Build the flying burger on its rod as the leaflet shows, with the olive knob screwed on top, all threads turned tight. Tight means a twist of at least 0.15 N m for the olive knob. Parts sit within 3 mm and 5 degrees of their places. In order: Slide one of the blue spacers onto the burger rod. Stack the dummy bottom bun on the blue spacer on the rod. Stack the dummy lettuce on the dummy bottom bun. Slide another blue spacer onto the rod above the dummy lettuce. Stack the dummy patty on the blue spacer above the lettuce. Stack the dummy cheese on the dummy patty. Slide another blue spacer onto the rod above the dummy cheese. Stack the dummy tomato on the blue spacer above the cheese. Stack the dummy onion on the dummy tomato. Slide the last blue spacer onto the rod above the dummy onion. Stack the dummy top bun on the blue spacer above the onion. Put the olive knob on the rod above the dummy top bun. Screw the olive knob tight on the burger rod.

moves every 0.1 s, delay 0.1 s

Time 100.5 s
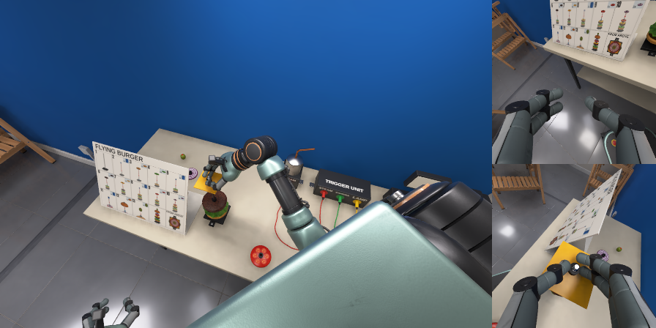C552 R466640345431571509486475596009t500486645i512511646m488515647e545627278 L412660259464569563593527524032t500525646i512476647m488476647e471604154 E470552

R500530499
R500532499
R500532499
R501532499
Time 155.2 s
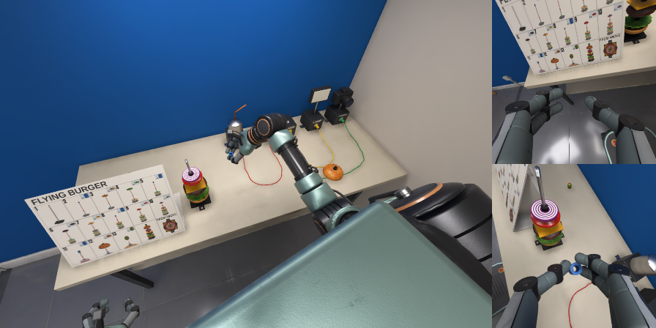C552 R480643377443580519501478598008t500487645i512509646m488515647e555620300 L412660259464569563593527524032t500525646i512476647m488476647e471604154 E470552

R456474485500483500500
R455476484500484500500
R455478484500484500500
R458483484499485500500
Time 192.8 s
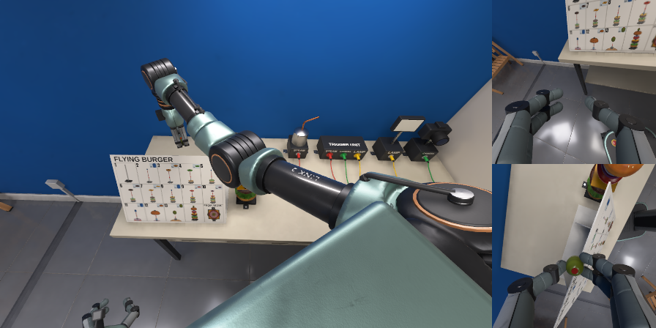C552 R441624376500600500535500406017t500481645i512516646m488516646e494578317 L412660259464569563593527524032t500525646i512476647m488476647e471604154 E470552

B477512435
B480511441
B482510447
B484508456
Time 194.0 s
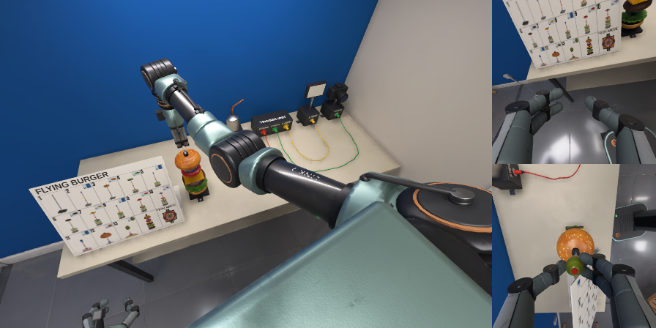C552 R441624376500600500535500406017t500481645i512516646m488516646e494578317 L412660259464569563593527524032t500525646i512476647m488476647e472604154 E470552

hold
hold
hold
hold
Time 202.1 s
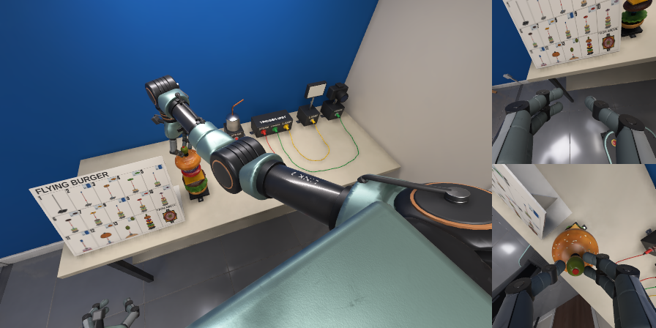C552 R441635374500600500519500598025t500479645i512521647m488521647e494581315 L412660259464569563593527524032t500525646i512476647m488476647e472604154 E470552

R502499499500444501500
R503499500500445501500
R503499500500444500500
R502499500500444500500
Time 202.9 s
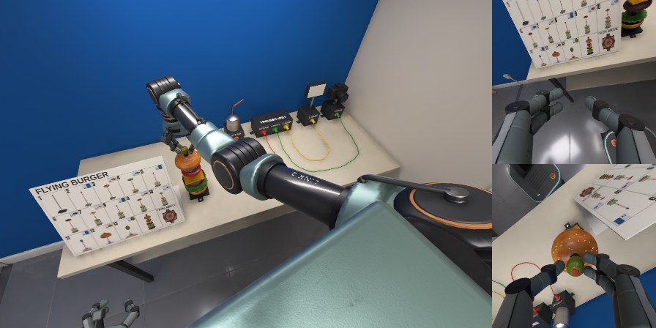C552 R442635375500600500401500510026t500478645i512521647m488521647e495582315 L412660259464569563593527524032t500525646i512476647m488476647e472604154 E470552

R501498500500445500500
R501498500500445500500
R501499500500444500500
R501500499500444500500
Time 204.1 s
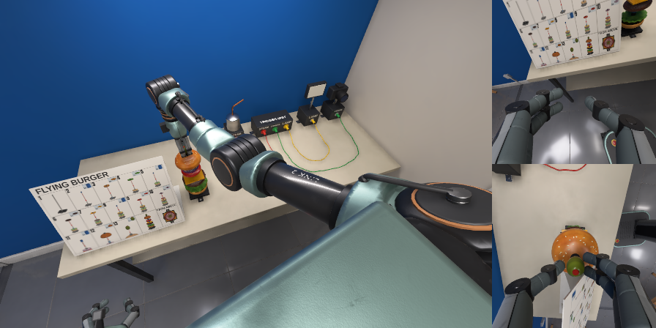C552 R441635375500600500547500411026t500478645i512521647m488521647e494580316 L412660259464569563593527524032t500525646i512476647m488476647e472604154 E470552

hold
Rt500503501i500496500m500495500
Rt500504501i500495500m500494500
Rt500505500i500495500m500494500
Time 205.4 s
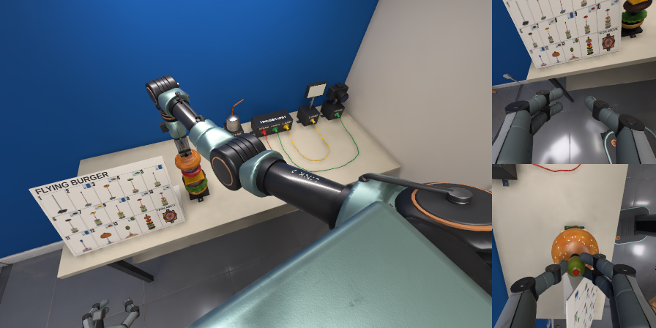C552 R441635375500600500533499406014t500484645i512516646m488516646e494580316 L412660259464569563593527524032t500525646i512476647m488476647e472603153 E470552

R502498498500555500500
R502498498500556500500
R502498498500555500500
R502498498500556500500
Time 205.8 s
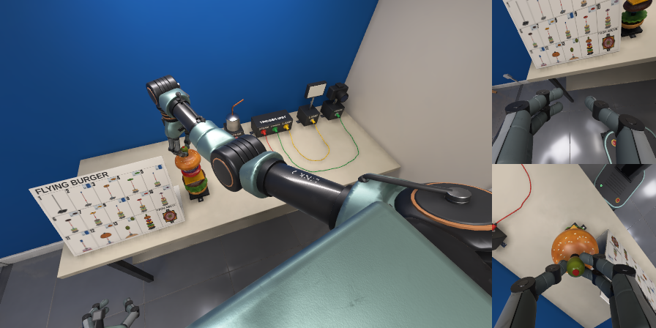C552 R441635375500600500455500411014t500484645i512516646m488515646e494581316 L412660259464569563593527524032t500525646i512476647m488476647e472603153 E470552

R502498498501556500500
R502498498501555500500
R501498498500555500500
R501498498500556500500
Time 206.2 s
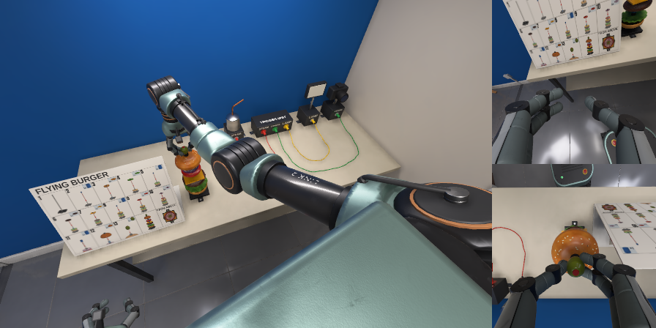C552 R442635375500600500404500472014t500484645i512516646m488515646e495582315 L412660259464569563593527524032t500525646i512476647m488476647e472603153 E470552

R501498498500555500500
R501498498500555500500
R501498498500555500500
R500498498501555500500
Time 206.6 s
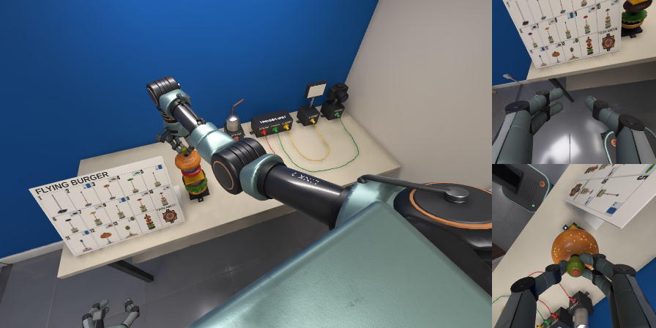C552 R442635374500600500420500561014t500484645i512516646m488515646e495582315 L412660259464569563593527524032t500525646i512476647m488476647e472603154 E470552

R500498498501557500500
R500498499500555500500
R500498499500556500500
R500498499500556500500
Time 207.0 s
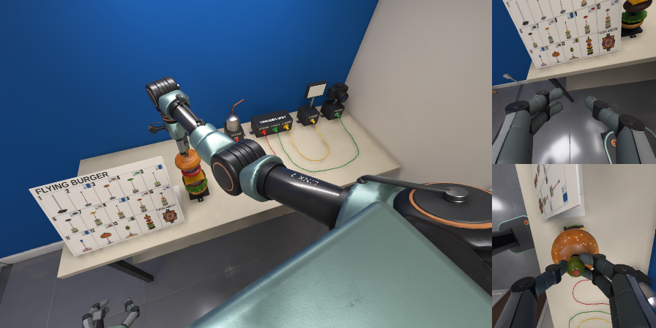C552 R441635374500600500481500598014t500484645i512516646m488515646e494582315 L412660259464569563593527524032t500525646i512476647m488476647e472603154 E470552

R500498499500555500500
R501498500500555500500
R501498500500557500500
R501498500501555500500
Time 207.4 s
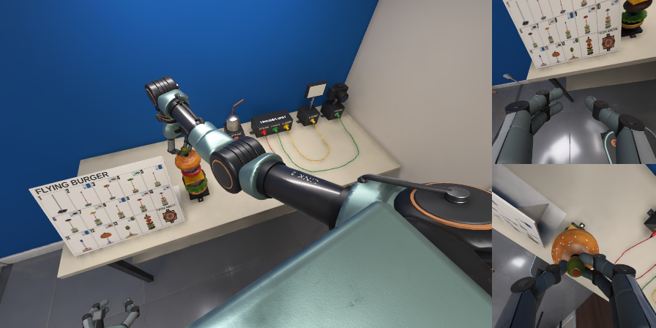C552 R441635374500600500560500580014t500484645i512516646m488515646e494581315 L412660259464569563593527524032t500525646i512476647m488476647e472603153 E470552

R501498500501556500500
R501498500500555501500
R502498500500557501500
R502498500500557500500
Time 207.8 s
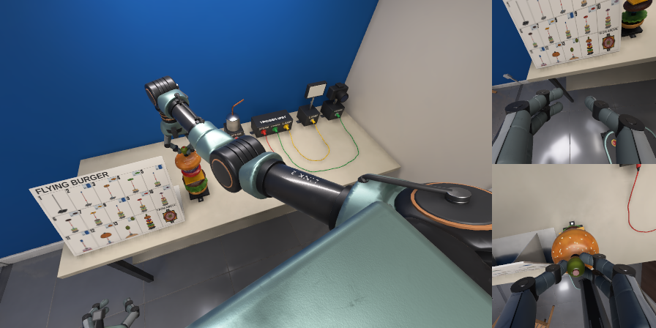C552 R441635375500600500599500511014t500484645i512516646m488515646e494581316 L412660259464569563593527524032t500525646i512476647m488476647e472603154 E470552

R502498500500552500500
R502498499500532500500
R502498499500512500500
hold
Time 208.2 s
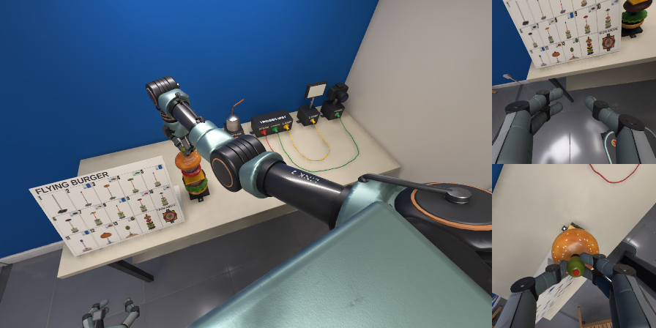C552 R441635375500600500583500444014t500484645i512516646m488515646e495580316 L412660259464569563593527524032t500525646i512476647m488476647e472603153 E470552

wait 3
R502497499
hold
hold
Rt500511496i500492498m500491497
Rt500499500i500499500m500499500
Rt500499500i500501500m500501500
Rt500498500i500502500m500503500
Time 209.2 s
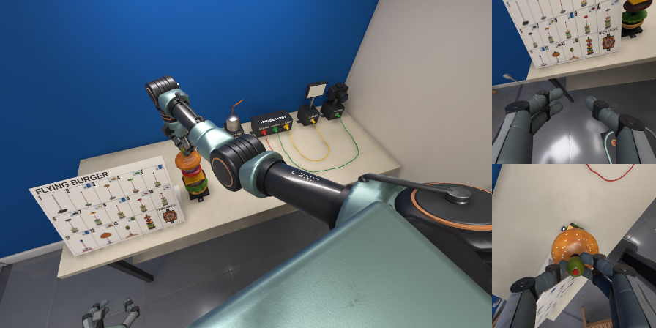C552 R441635375500600500582500443016t500483646i512517647m488516647e495580316 L412660259464569563593527524032t500525646i512476647m488476647e472603153 E470552

Rt500498499i500504499m500504499
Rt500498499
Rt500498500
Rt500498500i500501500m500502500
R501499498500488500500
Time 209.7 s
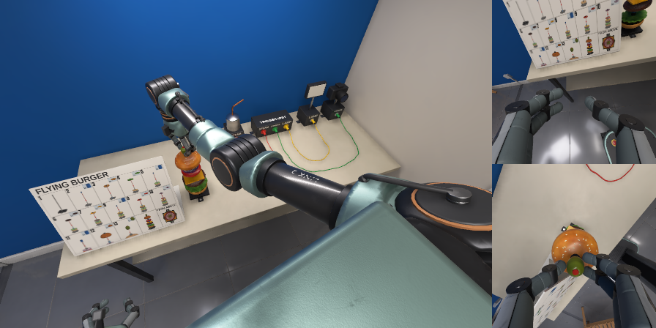C552 R441635375500600500582500443024t500479645i512521646m488520646e494580316 L412660259464569563593527524032t500525646i512476647m488476647e472603154 E470552

R501499498500466500500
R501499497500450500500
R501499497500444500500
R501499498500444500500
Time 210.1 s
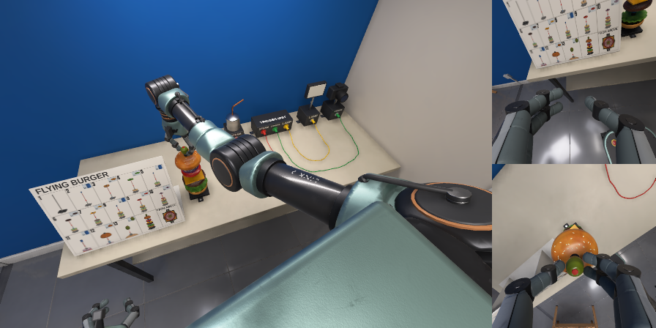C552 R441635374500600500600500492026t500478645i512521646m488521646e494581316 L412660259464569563593527524032t500525646i512476647m488476647e472604154 E470552

R502499498500444500500
R502499498500445500500
R502499498500443500500t500499500
R502498499500443501500
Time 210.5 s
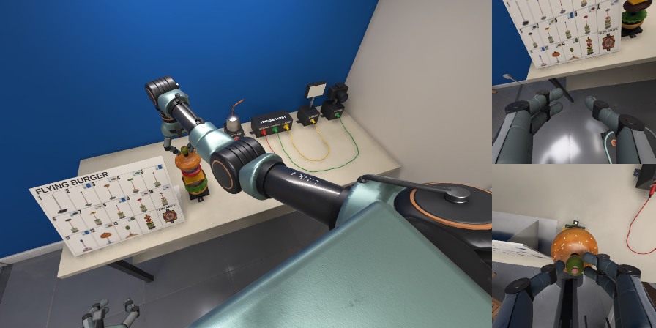C552 R441635374501600500580500560026t500478645i512521646m488521646e494582315 L412660259464569563593527524032t500525646i512476647m488476647e472604154 E470552

R502499499500444500500
R502499499500446500500
R502499499500446500500
R503499499500444500500
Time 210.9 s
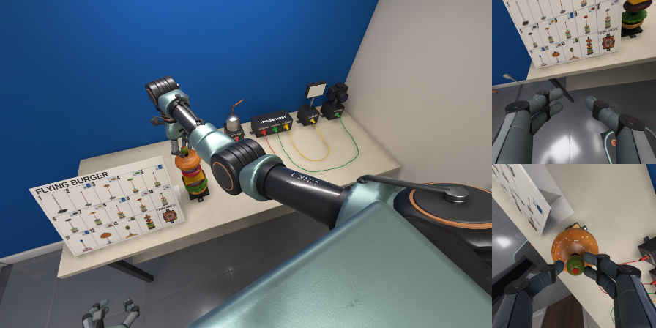C552 R441635374500600500509500600027t500477645i512521646m488521646e494582315 L412660259464569563593527524032t500525646i512476647m488476647e472604154 E470552

R503499499500445500500
R502499500500445500500
R502499500500444500500
R502499500500445500500
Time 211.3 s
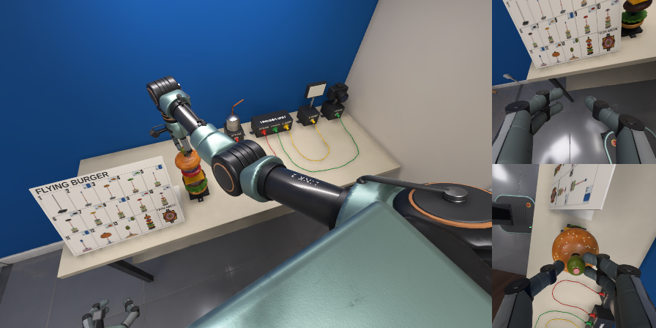C552 R442635374500600500432500573027t500477645i512521646m488521646e495583315 L412660259464569563593527524032t500525646i512476647m488476647e472604154 E470552

R502499500500444500500
R501499500500444500500
R501499500500443500500
R501499500500443500500
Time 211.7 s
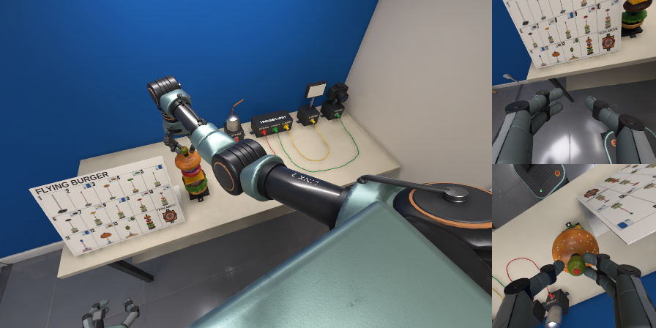C552 R442635375500600500400500501027t500477645i512521646m488521646e495583315 L412660259464569563593527524032t500525646i512476647m488476647e472604154 E470552

R500499500500445500500
R500498500500445500500
R500498500500444500500
R500499500500444500500
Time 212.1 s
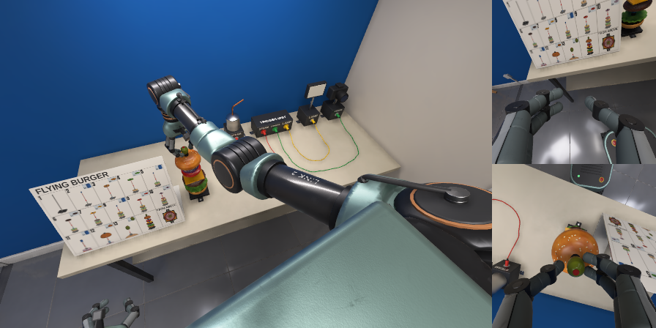C552 R442635375500600500432500427027t500477645i512521646m488521646e495581316 L412660259464569563593527524032t500525646i512476647m488476647e472604154 E470552

R501499499500444500500
R501499499500444500500
R500499498500443500500
R500499498500456500500
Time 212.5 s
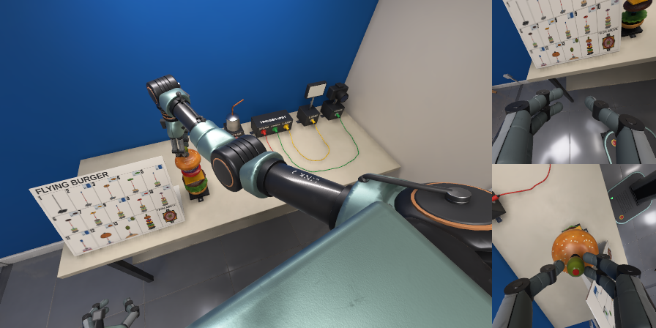C552 R441635375500600500508500400027t500477645i512521646m488521646e495581316 L412660259464569563593527524032t500525646i512476647m488476647e472604154 E470552

R501499499500479500500
R501499499
hold
hold
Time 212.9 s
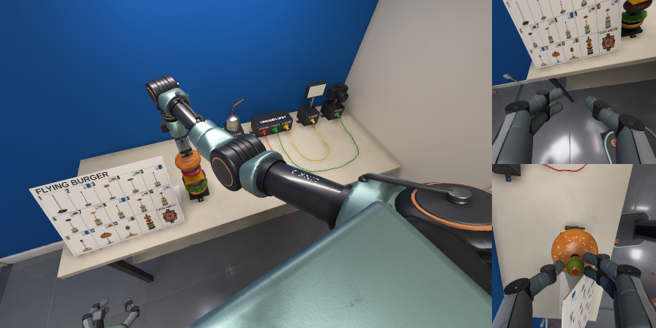C552 R441635375500600500546500411027t500477645i512521646m488521646e494580316 L412660259464569563593527524032t500525646i512476647m488476647e472604154 E470552

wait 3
R501500499
hold
R501499499
hold
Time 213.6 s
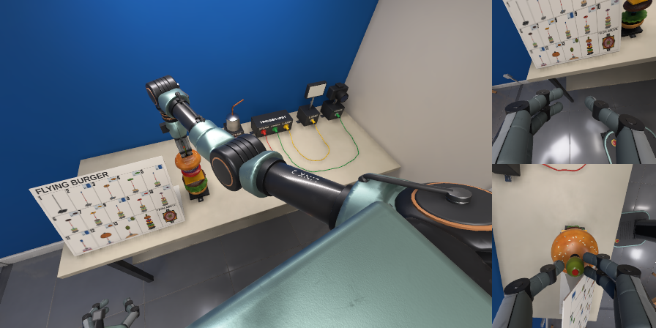C552 R441635375500600500546500411027t500477645i512521646m488521646e494580316 L412660259464569563593527524032t500525646i512476647m488476647e472604154 E470552

Rt500503500i500497500m500497500
Rt500504500m500496500
Rt500504500i500497500m500496500
Rt500504500i500497500m500496500
Rt500504500i500497500m500501500
Rt500499500i500497501m500501500
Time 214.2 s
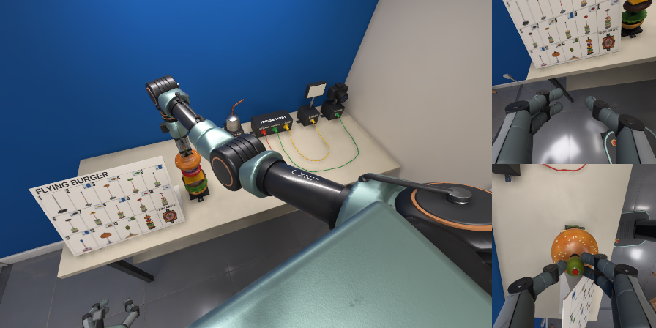C552 R441635375500600500546500411019t500482646i512517646m488519647e494580316 L412660259464569563593527524032t500525646i512476647m488476647e472604154 E470552

Rt500501500i500501501m500499500
Rt500509497i500495498m500492498
Rt500516494i500490496m500487496
Rt500516493i500489495
R501498499500503500500i500489496m500488496
R502498499500522500500t500515494
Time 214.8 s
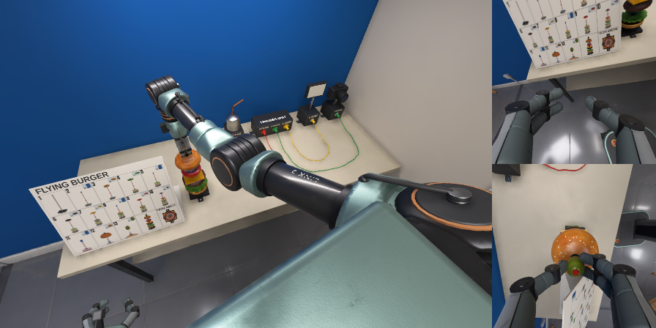C552 R441635375500600500546500411016t500484645i512516646m488517646e494580316 L412660259464569563593527524032t500525646i512476647m488476647e472603153 E470552

R502498499501543501500m500488496
R502498498501553500500i500489496
R502498498500556500500
R502498498500555500500
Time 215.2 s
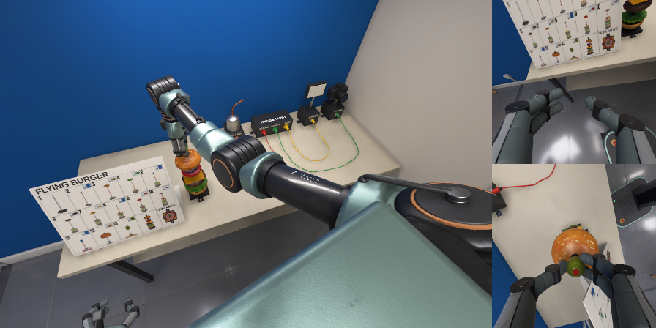C552 R441635375500600500494500400015t500484645i512516646m488517646e495581316 L412660259464569563593527524032t500525646i512476647m488476647e472603153 E470552

R502498498500555500500t500516493i500488496m500487495
R502498498500556500500
R502498498500556500500
R502498498501557500500
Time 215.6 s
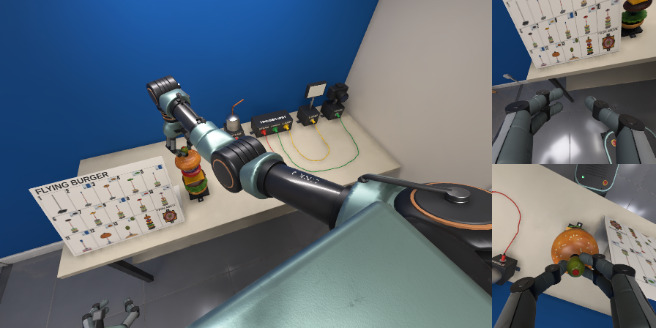C552 R442635375500600500423500436015t500484645i512515646m488517646e495581316 L412660259464569563593527524032t500525646i512476647m488476647e472603153 E470552

R502498498501556500500t500518492i500487495m500485495
R501498498500556500500
R501498498500555500500t500519491i500486494m500485494
R501498498500555500500
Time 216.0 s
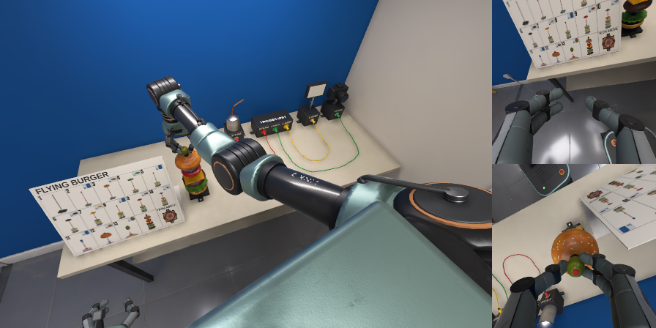C552 R442635374500600500401500514015t500484645i512515646m488516646e495582315 L412660259464569563593527524032t500525646i512476647m488476647e472603154 E470552

R501498498500555500500t500520491i500485494m500484494
R501498498500555500500
R501498498501556500500
R501498499501556500500t500521490m500484493
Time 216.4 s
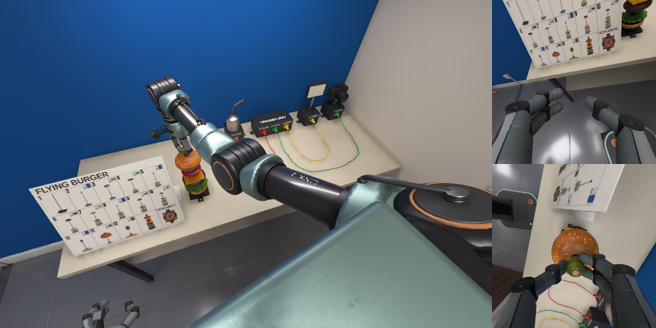C552 R442636374500600500443501582014t500484645i512515646m488516646e495582315 L412660259464569563593527524032t500525646i512476647m488476647e472603153 E470552

R501498499500555500500
R501498499500555500500
R501498499500555500500
R501498499500555500500
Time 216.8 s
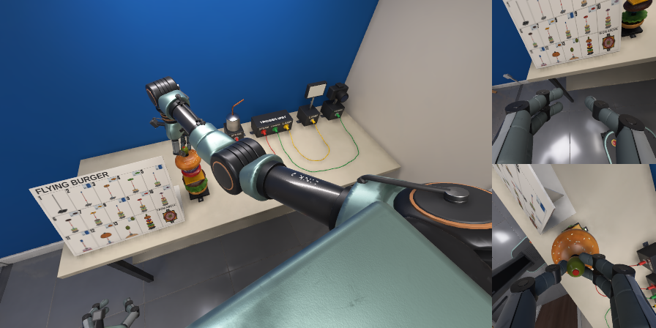C552 R441636374500600500523500597014t500484645i512515646m488516646e495582315 L412660259464569563593527524032t500525646i512476647m488476647e472603153 E470552

R501498499500556500500
R501498500501555500500
R501498500501556500500
R501498500500557500500
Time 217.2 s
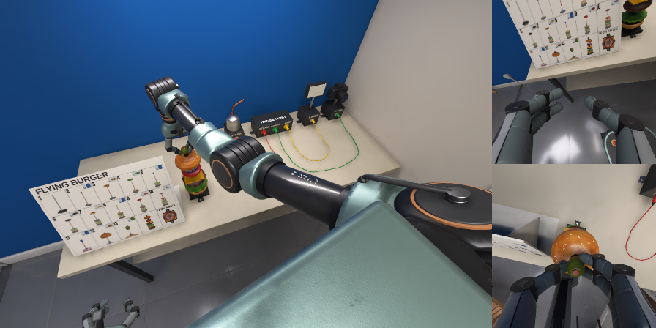C552 R441636374500600500586500551014t500484645i512515646m488516646e494581315 L412660259464569563593527524032t500525646i512476647m488476647e472603153 E470552

R502498500500556501500
R502498500500555500500
R502498499500552500500
R502498499500532500500
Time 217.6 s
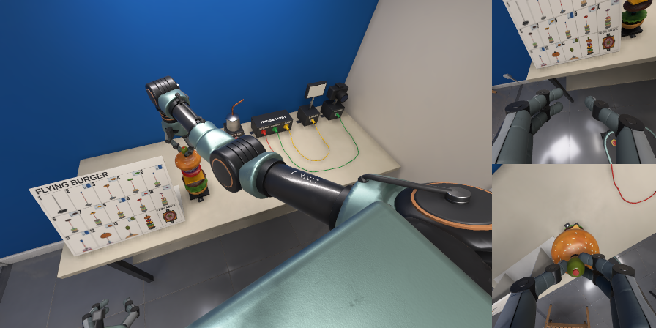C552 R441636375500600500595500470014t500484645i512515646m488516646e494580316 L412660259464569563593527524032t500525646i512476647m488476647e472603153 E470552

R502498499500513500500
hold
hold
hold
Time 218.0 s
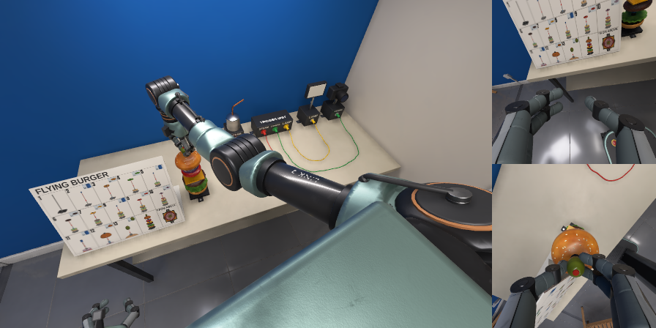C552 R441636375500600500583499444014t500484645i512515646m488516646e494580316 L412660259464569563593527524032t500525646i512476647m488476647e472603153 E470552

Ri500484493
hold
R502497498
hold
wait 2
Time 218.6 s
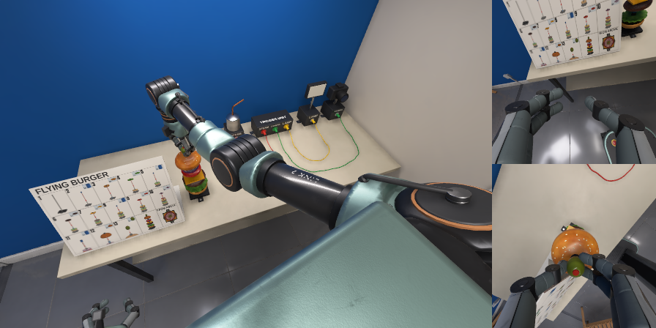C552 R441636375500600500583499444014t500484645i512515646m488516646e495580316 L412660258464569563593527524032t500525646i512476647m488476647e472603153 E470552

Rt500516493i500488495m500488495
Rt500505498i500496499m500496499
Rt500499500i500501500m500501500
Rt500498500i500502500m500502500
Rt500498500i500503500m500503500
Rt500498500i500503500m500503500
hold
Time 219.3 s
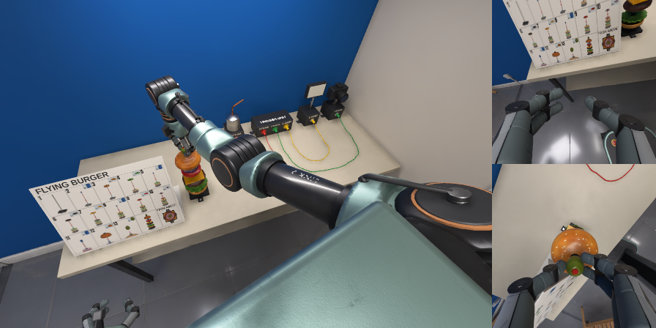C552 R441635375500600500583500444021t500480646i512518646m488519647e494580316 L412660259464569563593527524032t500525646i512476647m488476647e472603154 E470552

hold
R501500499500496500500
R501499499500478500500t500499500i500501500
R501499499500458500500
R501499498500449501500t500499500i500502500
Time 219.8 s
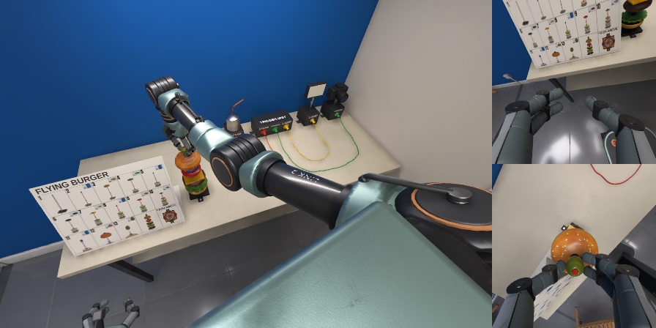C552 R441635375500600500590499456024t500479646i512520646m488521647e494580316 L412660259464569563593527524032t500525646i512476647m488476647e472604154 E470552

R501499497500447501500t500499500m500501500
R502499497500446500500
R502499498500446500500
R502499499500446500500
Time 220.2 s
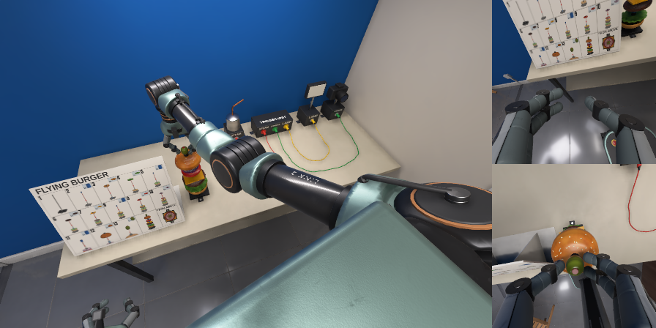C552 R441635374500600500595500531026t500478646i512521646m488521647e494581315 L412660259464569563593527524032t500525646i512476647m488476647e472604154 E470552

R502499499500445500500
R502499498500447500500
R502499498500447501500
R502498499500446501500
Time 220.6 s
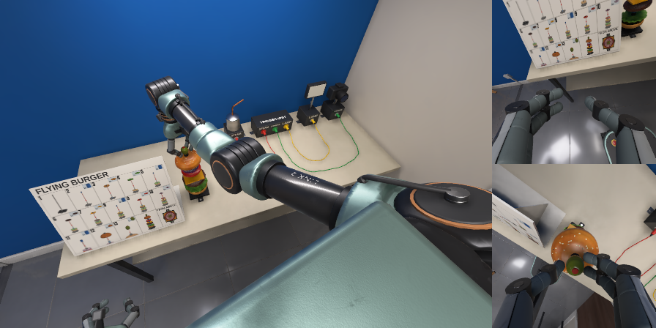C552 R441635374501600500544500590027t500478646i512522646m488522647e494582315 L412660259464569563593527524032t500525646i512476647m488476647e472604154 E470552

R502499499500447500500
R502499499500446500500
R502499500500447500500
R503499500500446500500
